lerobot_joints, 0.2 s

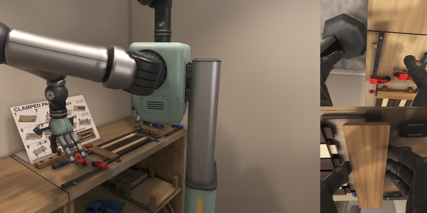R joints 76 98 -102 110 -70 -4 -148, 285 -540 913, -8 3 -100, -35 -94 0, 50, tips 0 -42 145, 23 27 147, 0 25 146, -23 24 146. L joints 108 35 -114 127 -71 3 -25, 407 150 1023, 0 1 -100, 91 -41 0, 99, tips 0 59 145, 23 -102 129, 0 -58 146, -23 -102 129. Torso joints 831. Base. Camera -119 852 1413, 20 -95 -24, -98 -21 1
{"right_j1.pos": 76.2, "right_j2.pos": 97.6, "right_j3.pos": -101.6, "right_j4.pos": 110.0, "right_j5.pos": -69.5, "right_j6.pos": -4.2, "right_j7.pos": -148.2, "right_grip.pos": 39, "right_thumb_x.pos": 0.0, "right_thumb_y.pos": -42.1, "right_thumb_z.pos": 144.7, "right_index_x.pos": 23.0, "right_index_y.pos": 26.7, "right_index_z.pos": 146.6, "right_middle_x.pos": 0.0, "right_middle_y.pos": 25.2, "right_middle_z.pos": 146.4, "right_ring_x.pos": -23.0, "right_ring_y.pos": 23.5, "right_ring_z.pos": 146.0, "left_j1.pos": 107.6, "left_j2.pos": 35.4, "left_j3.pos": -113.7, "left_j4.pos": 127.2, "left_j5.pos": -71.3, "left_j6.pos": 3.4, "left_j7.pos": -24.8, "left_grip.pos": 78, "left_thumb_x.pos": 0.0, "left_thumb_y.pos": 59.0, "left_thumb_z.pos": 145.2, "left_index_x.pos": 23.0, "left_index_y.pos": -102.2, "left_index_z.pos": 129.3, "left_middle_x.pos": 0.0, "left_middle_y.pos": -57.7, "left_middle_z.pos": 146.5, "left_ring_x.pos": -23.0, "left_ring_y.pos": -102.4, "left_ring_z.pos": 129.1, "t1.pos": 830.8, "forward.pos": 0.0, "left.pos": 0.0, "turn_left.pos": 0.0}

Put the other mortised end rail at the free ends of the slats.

{"right_j1.pos": 76.3, "right_j2.pos": 97.9, "right_j3.pos": -101.6, "right_j4.pos": 110.4, "right_j5.pos": -69.3, "right_j6.pos": -4.3, "right_j7.pos": -147.8, "right_grip.pos": 27, "right_thumb_x.pos": 0.0, "right_thumb_y.pos": -20.0, "right_thumb_z.pos": 140.7, "right_index_x.pos": 23.0, "right_index_y.pos": 11.9, "right_index_z.pos": 142.6, "right_middle_x.pos": 0.0, "right_middle_y.pos": 13.2, "right_middle_z.pos": 143.3, "right_ring_x.pos": -23.0, "right_ring_y.pos": 13.7, "right_ring_z.pos": 143.2, "left_j1.pos": 107.6, "left_j2.pos": 35.5, "left_j3.pos": -113.7, "left_j4.pos": 127.3, "left_j5.pos": -71.2, "left_j6.pos": 3.3, "left_j7.pos": -24.8, "left_grip.pos": 79, "left_thumb_x.pos": 0.0, "left_thumb_y.pos": 59.4, "left_thumb_z.pos": 145.1, "left_index_x.pos": 23.0, "left_index_y.pos": -102.0, "left_index_z.pos": 129.0, "left_middle_x.pos": 0.0, "left_middle_y.pos": -57.7, "left_middle_z.pos": 146.4, "left_ring_x.pos": -23.0, "left_ring_y.pos": -102.0, "left_ring_z.pos": 129.2, "t1.pos": 830.9, "forward.pos": 0.1, "left.pos": -0.1, "turn_left.pos": 0.0}
